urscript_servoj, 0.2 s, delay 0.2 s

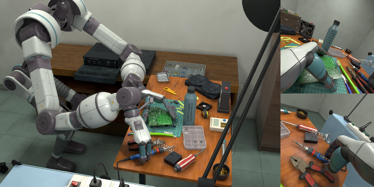R joints 63 40 1 95 9 -100 50, 762 -620 20, 1 0 -100, 50 -87 1, 33, tips 22 32 153, 30 85 155, 6 86 154. L joints 90 4 -76 90 -3 -56 127, 785 -368 26, 29 -79 -54, -96 -27 -10, 119, tips 21 14 152, 30 -130 154, 6 -130 154. Torso joints 287. Camera 992 -1559 937, -20 82 -54, 97 23 -2
servoj([1.0917, 0.7036, 0.0248, 1.6547, 0.1488, -1.7445, 0.8812]) # right
rq_move(184) # right
set_thumb([0.022, 0.032, 0.153]) # right
set_index([0.030, 0.085, 0.155]) # right
set_middle([0.006, 0.086, 0.154]) # right
servoj([1.5733, 0.0716, -1.3300, 1.5638, -0.0471, -0.9770, 2.2090]) # left
rq_move(0) # left
set_thumb([0.021, 0.014, 0.152]) # left
set_index([0.030, -0.130, 0.154]) # left
set_middle([0.006, -0.130, 0.154]) # left
set_torso([0.287])

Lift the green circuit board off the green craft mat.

servoj([1.0890, 0.7035, 0.0234, 1.6539, 0.1467, -1.7413, 0.8815]) # right
rq_move(177) # right
set_thumb([0.020, 0.028, 0.153]) # right
servoj([1.5699, 0.0714, -1.3296, 1.5589, -0.0503, -0.9717, 2.2088]) # left
set_thumb([0.021, 0.013, 0.152]) # left
